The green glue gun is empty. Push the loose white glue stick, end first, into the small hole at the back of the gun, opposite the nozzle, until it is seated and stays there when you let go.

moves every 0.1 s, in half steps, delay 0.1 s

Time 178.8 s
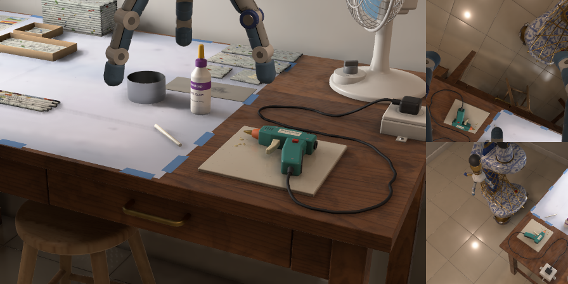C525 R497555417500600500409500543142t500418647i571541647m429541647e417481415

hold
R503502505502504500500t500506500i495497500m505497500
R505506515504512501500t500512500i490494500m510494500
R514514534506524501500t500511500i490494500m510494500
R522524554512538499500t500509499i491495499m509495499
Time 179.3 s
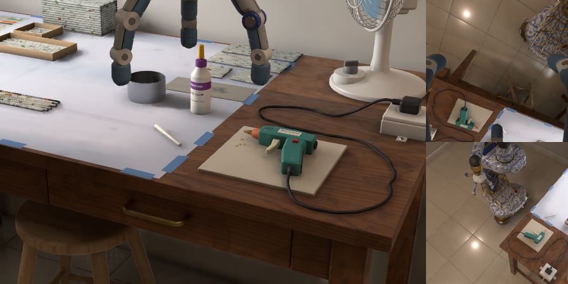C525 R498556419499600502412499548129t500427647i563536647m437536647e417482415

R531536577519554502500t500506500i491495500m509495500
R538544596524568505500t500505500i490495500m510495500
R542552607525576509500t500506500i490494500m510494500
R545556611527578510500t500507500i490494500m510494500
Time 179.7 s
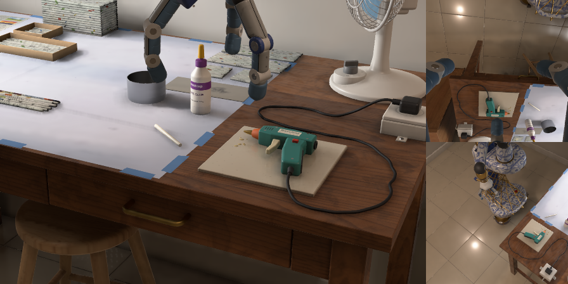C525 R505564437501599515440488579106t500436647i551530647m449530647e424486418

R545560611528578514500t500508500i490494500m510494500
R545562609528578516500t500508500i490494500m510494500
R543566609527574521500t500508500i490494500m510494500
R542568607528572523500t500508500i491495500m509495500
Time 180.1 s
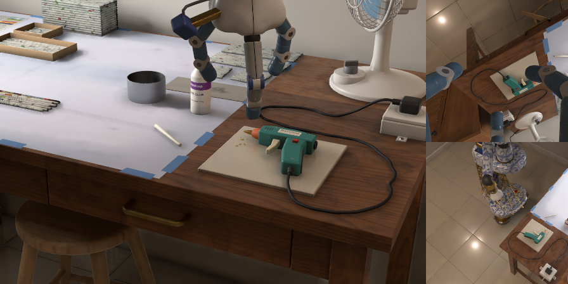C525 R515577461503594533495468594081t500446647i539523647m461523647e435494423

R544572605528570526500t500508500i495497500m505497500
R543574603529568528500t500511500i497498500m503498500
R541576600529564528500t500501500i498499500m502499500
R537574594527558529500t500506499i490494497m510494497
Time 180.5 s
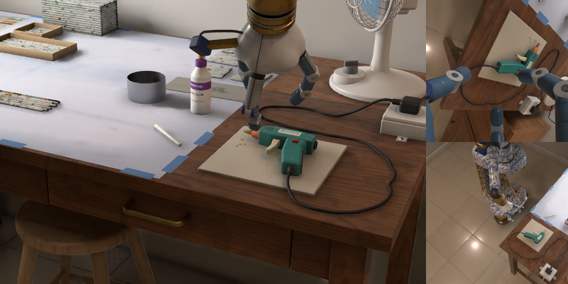C525 R525592484505587549548455576063t500457647i533519647m467519647e447507431

R535568584525552527500t500503500i499500500m501500500
R531564575522546526500t500505500i502501500m498501500
R527558568520540524500t500503500i501500500m499500500
R526552562520536524500t500503500i502501500m498501500
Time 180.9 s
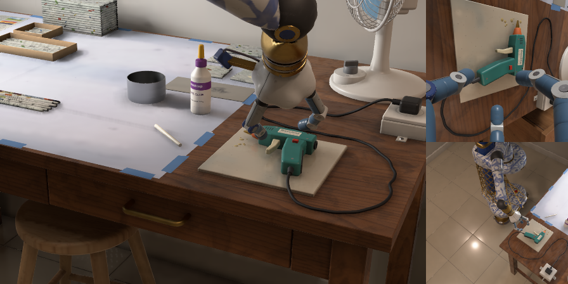C525 R532607502508580560579459545057t500461647i530518646m470518646e455523438

R521542549516528519500
R516528533511520512500t500501500
R508514519506512507500
hold
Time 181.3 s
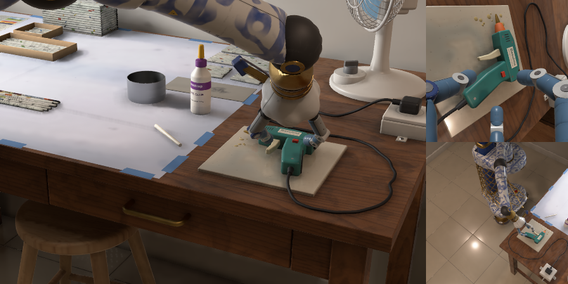C525 R536614511509575566591467525057t500463647i531518646m469518646e459537444

hold
hold
hold
R503512497
R507524492
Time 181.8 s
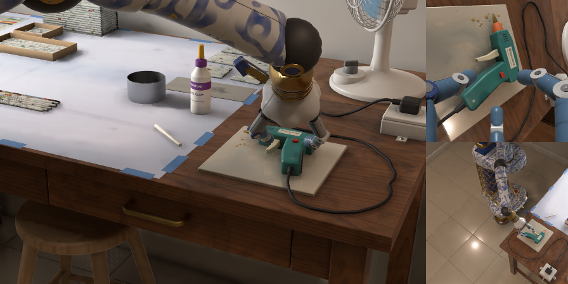C525 R536615511509575566591467524057t500463647i532518646m468518646e459538444

R508538492
R507544492
R503540495
R502526498
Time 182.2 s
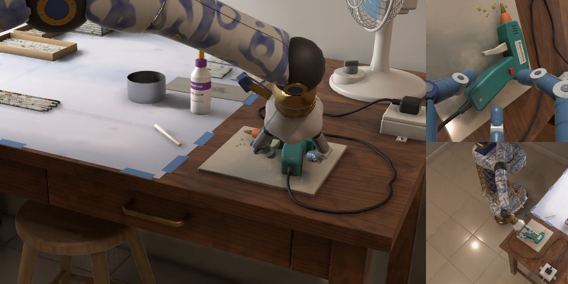C525 R537622510509575566591467524057t500463647i532518646m468518646e460545444

R500512500
hold
hold
hold
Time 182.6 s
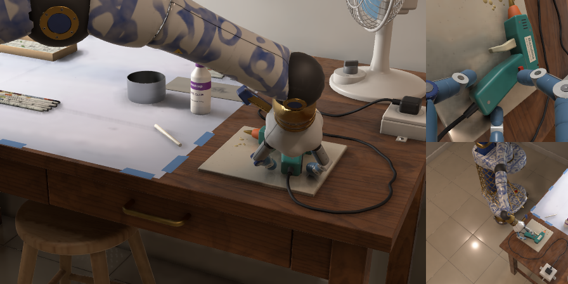C525 R537626510509574566591467524057t500463647i532518646m468518646e460548444

Rt500505500i496498500m504498500
hold
Rt500505500
Rt500505500i496498500m504498500
Rt500505500
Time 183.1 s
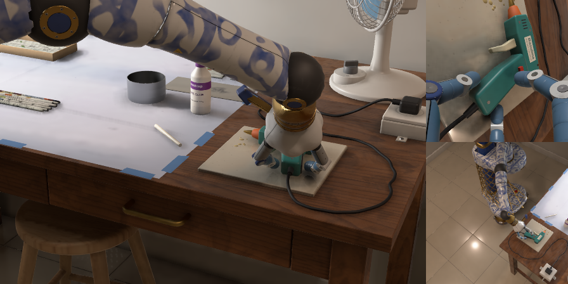C525 R537626510510575566591467524048t500469647i528516646m472516646e460548444

Rt500505500i496498500m504498500
Rt500505500i497498500m503498500
Rt500502500i497498500m504498500
Rt500499500i497498500m499500500
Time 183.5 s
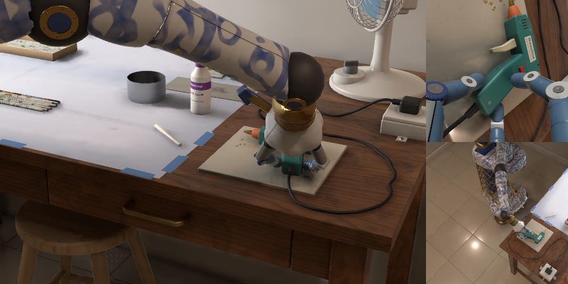C525 R537626510510575566591467524039t500474647i523514646m475515647e460548444

Ri497498501
Ri497498501
Ri496498500
Ri495497500
Ri495497500
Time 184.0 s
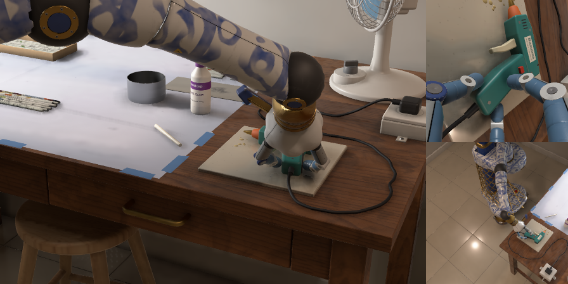C525 R537626510510575566591467524037t500472647i519511647m474515647e460547444

Ri495497500
Ri495497500
Ri495497500
Rt500501500i498499499m501500500
Rt500505498i494497496m505497498
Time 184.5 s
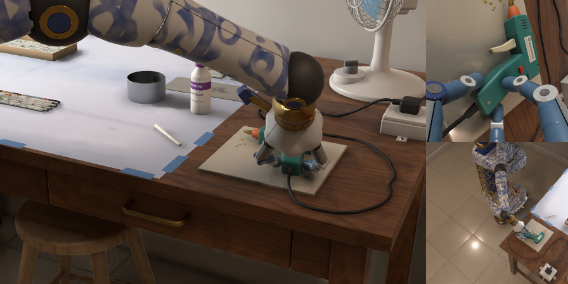C525 R537625510510574566591467524033t500472647i514508648m474515647e460547444

Rt500507498i492496496m507496498
Ri493496496
Rm506496498
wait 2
R498502498
R489498496500500500500i495497498
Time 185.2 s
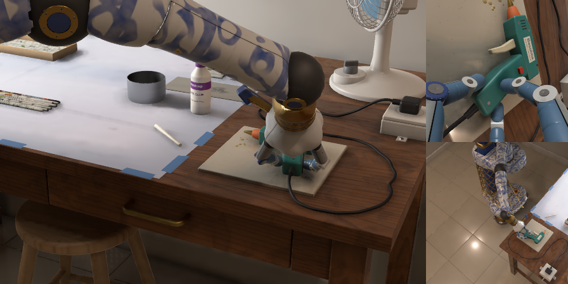C525 R537625510510574566591467524029t500475646i511507645m476515646e460547444

R478496493
R458496485500502500500t500505498i495496497m508495497
R442498480500504500500t500506497i495496497m509495496
R435498476498504500500
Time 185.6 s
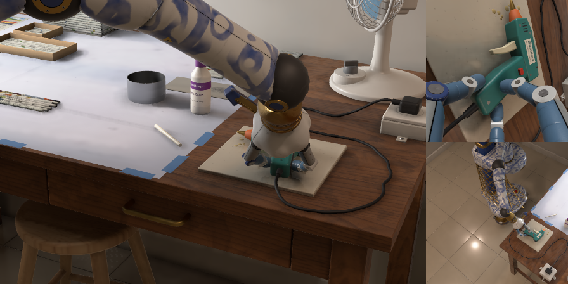C525 R531625508511574567591466523028t500475646i510506645m475514646e460539440

R433498476498504500500t500507497i494496497m511494496
R435500476t500506498i496497498m509494497
R439500477500502500500
R453502484m508494497
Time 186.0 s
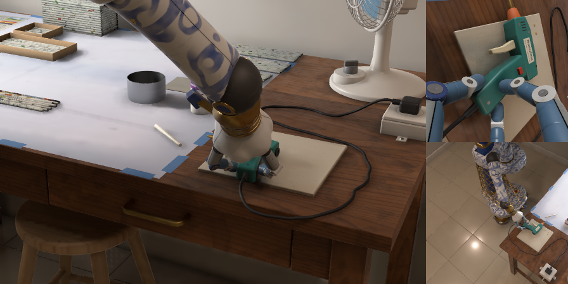C525 R517625503513574566592466520027t500475646i510506645m476514646e457526431

R467502489498500502500t500507498
R484502493
R494500499
hold
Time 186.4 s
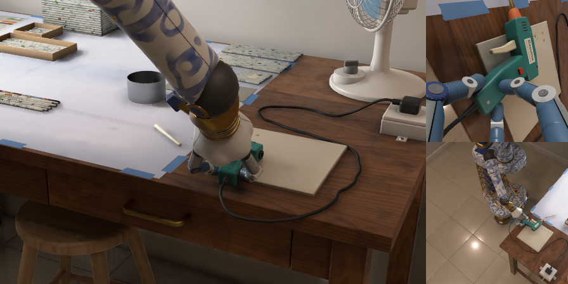C525 R511625501513574566592466519027t500475646i510506645m476514646e455522426

Ri497498499
Rt500505498i498499499m506495497
Rt500502499i499499499m502498499
Rt500499500i501500500m499500500
Rt500499500i501501500m499501500
Rt500498500i502501500m499501500
Rt500497500i503502500m498501500
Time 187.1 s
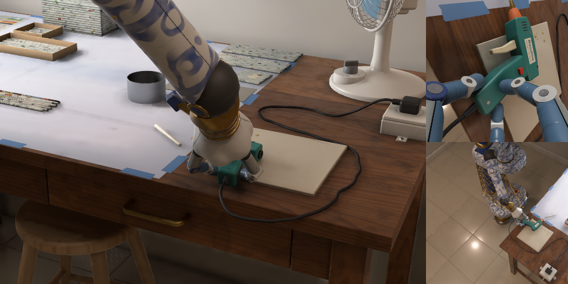C525 R511625501513574566592467520029t500474646i510506645m475515646e455522426

Rt500494500i507504501m495502500
Rt500490500i518510502m490505500
Rt500493500i518510502m492504500
Rm497502500
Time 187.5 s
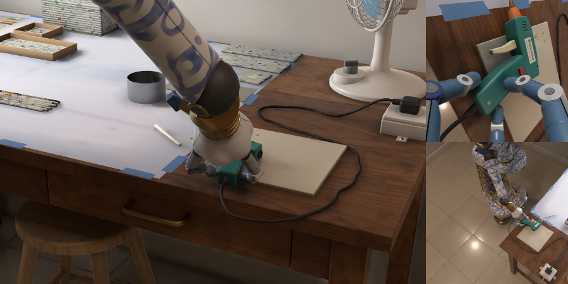C525 R511625501513574566592467520044t500467647i518511646m470518646e455522426

Rm501499500
Ri503502500m502499500
Rm502499500
hold
hold
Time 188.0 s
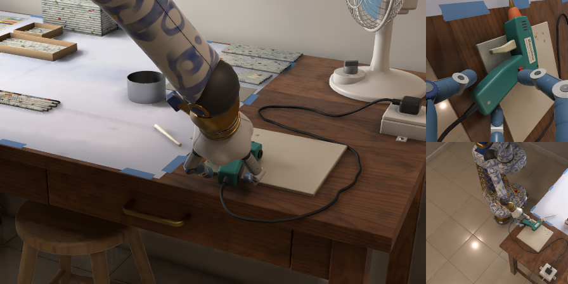C525 R511625501513574566592467520058t500463647i532519647m468519646e455522426

hold
R500498500
R500486500
R498472500
R494456510490498500500
R489446523480494502500
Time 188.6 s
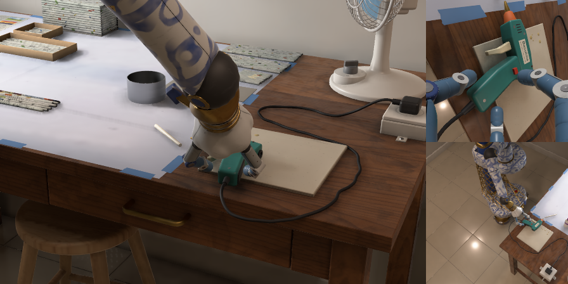C525 R511621501513575565592467520058t500463647i532519647m468519646e454519427

R480440539468490503500
R476442546458490503500
R479454542464492502500
R486470528476494501500
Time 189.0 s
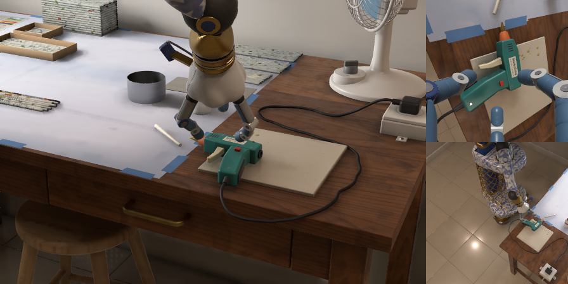C525 R507610508507588546591475533058t500463647i532519647m468519646e445508446

R494486512488498501500
hold
R500500500498500500500
R500500500
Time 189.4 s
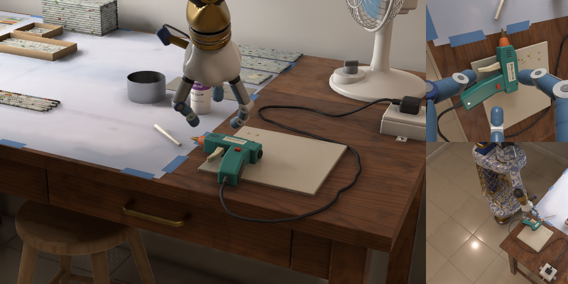C525 R506607510506592539591478536058t500463647i532519647m468519646e440506454

hold
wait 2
Rt500497501i502501501m498501501
Rt500487503i511506503m489506503
Rt500471503i524514503m476514503
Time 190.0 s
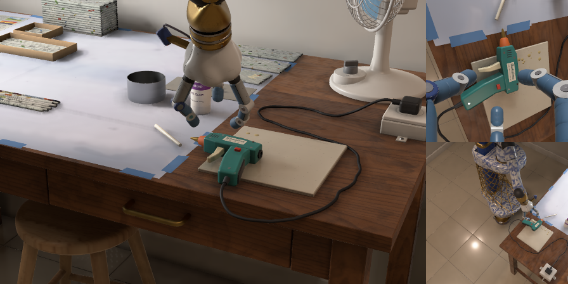C525 R506607510506592539591479537059t500463647i532519647m467519647e440506455

Rt500463500i529517500m471517500
Rt500471497i528516497m472516497
Rt500484497
Rt500493498
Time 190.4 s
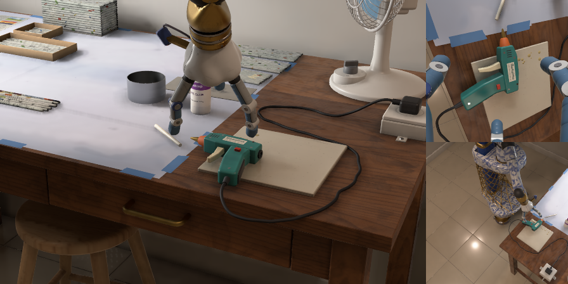C525 R506607510506592539591479537131t500425649i563536649m437536649e441506455

hold
hold
R494500510498500500500t500511500i495497500m505497500
R488502519494498501500t500513500i491494500m510494500
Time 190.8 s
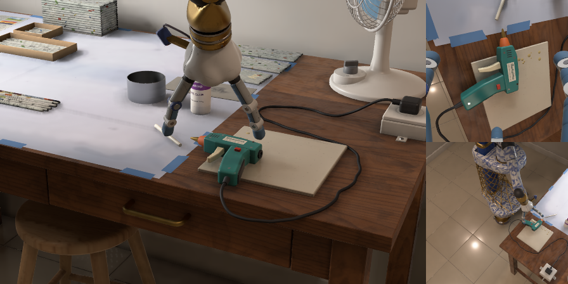C525 R506607510506592539591479537142t500418647i571541647m429541647e441506455

R482504531490498500500t500511499i491495499m509495499
R479506535488498501500t500507499i492495499m509495499
R478504540486498501500t500506500i491495500m509495500
R478506538486496501500t500505500i490495500m510494500
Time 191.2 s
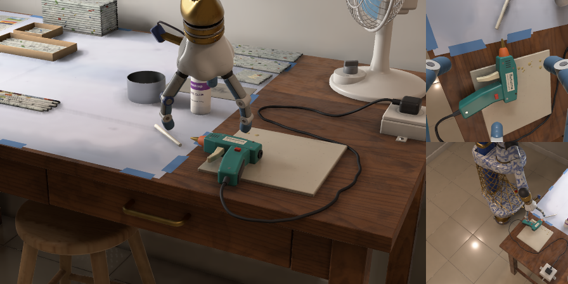C525 R502608516505594533590482539121t500432646i560534647m441534647e438507461

R478506540488496501500t500505500i490494500m510494500
R478506540488498501500t500506500i491495500m510494500
R478508538488498501500t500507500i490494500m510494500
R478508538488496501500t500508500i490494500m510494499
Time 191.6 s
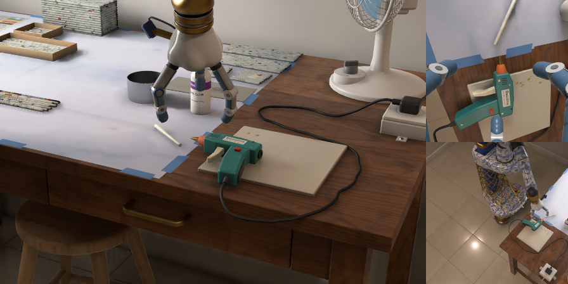C525 R498609524503597524590487543098t500439647i548528647m453527647e435511470

R478508538488496501500t500508500i490494496m510494494
R476510538488498501500t500508500i490494491m510494490
R478510538488498501500t500508500i490494487m511494488
R478510538488496503500t500511495i490494490m510494492
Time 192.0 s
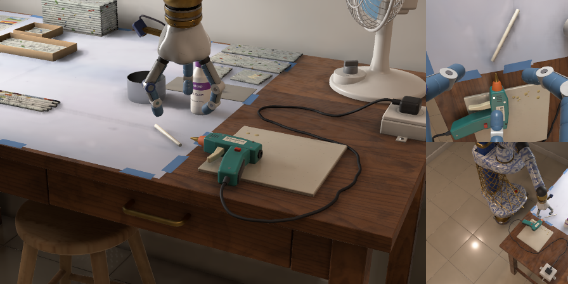C525 R493611532502599515589491546070t500450647i535520643m466519641e432516478

R478512538490496502500t500512491i490494495m510495496
R479514535490498500500t500511488i491495498m509495498
R479516535490498500500t500512491i495497499m505497499
R479518535492498500500t500509495i496498500m503498500
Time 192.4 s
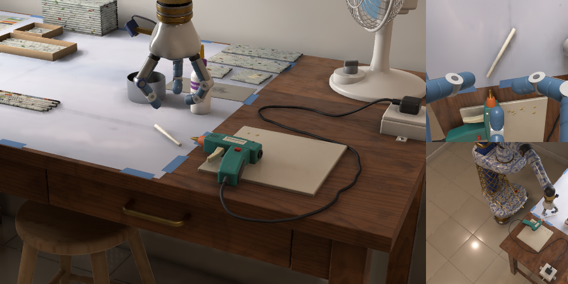C525 R489614540501600507588496548042t500464638i522513633m478513633e431524485

R481520535494498501500t500507498i497499500
R481522533494498501500t500505499i498499500
R485522526496498501500t500504500
R489518517t500503500
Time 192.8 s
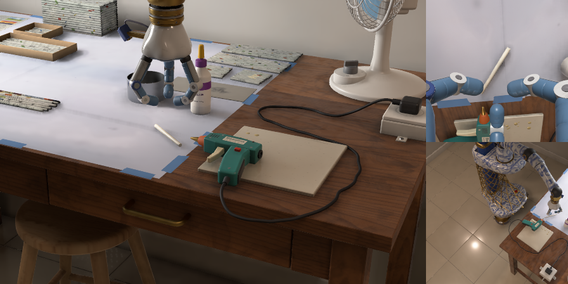C525 R484618547500600501587500549030t500475633i519511633m481511633e429534490

R496510509t500504499i497498498m503498498
R498504502t500502500i500499500m501500500
hold
Ri501501501
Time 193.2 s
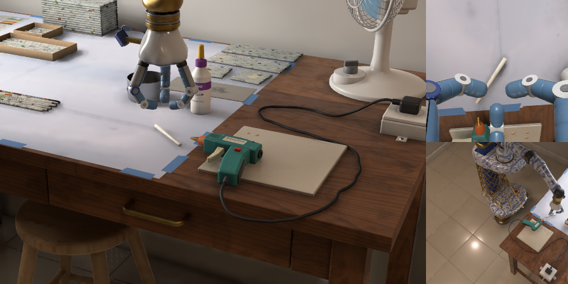C525 R483621550500600500587500550024t500479632i517510632m483510632e429538492

Rm499500500
R500500500
R500506500
R502516502
R504528501
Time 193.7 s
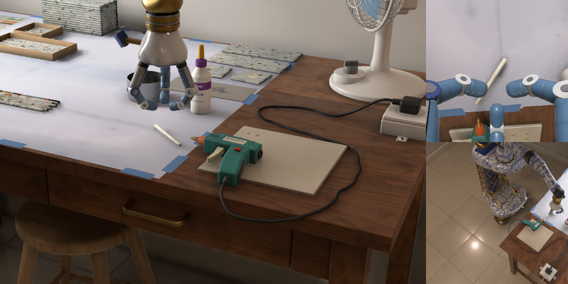C525 R483622550500600500587500550026t500479633i518511633m482510633e429538492

R504542501
R504546501
R502538502
R500528500
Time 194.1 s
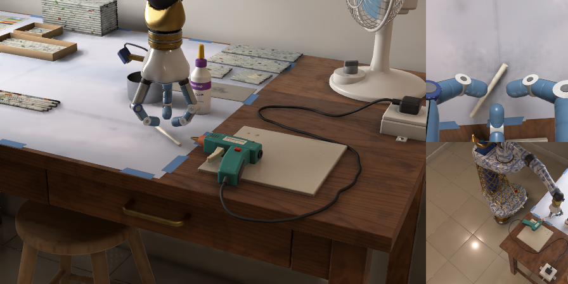C525 R484630550500600500587500550026t500479633i518511633m482510633e430545492

R500520500
R500514500
hold
hold
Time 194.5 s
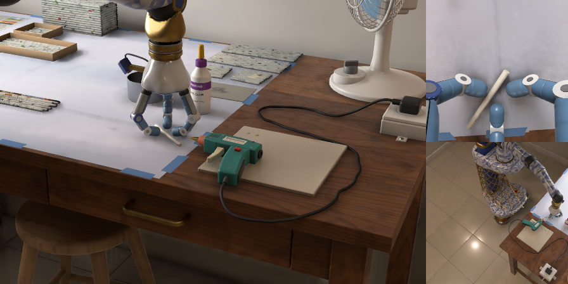C525 R484634550500600500587500550026t500479633i518511633m482510633e431548492

hold
R500500500
R500502500
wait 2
Rt500505500i496497500m504498500
hold
Rt500505500i496497500m504498500
Rt500504500i496498500m504498500
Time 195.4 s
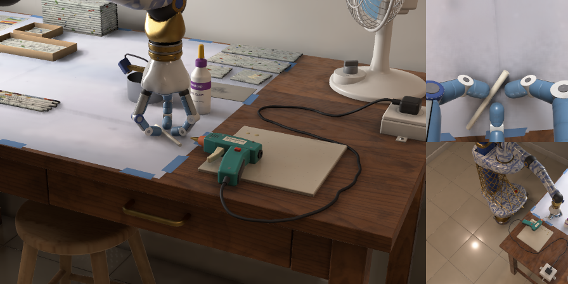C525 R484634550500600501587500550019t500483632i515509633m484509632e431549492

Rt500504500i496498500m504498500
Rt500504500i496498500m504498500
Rt500504500i496498500m504498500
Rt500498500i496497500m504498500
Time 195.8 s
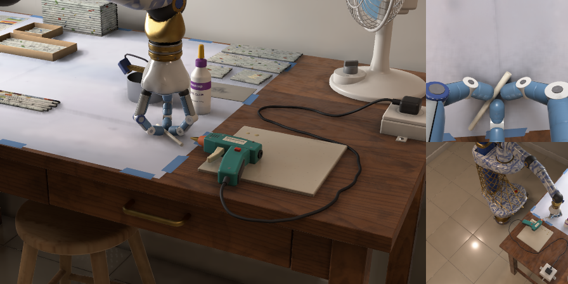C525 R484634550500600501587500550010t500487632i511507633m489507632e431549492

Rt500498500i496497500m504497500
Ri495497500m504497500
Ri495497500m504497500
Rt500501499i499499499m501499499
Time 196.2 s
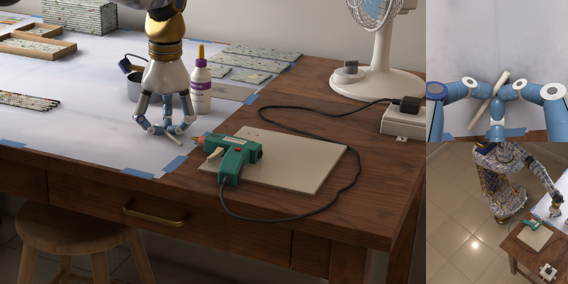C525 R484634550500600501587500550005t500486633i507505633m493505633e431549492

Rt500504498i497498497m503498497
R500504498i496497496m504497496
Rt500504498
hold
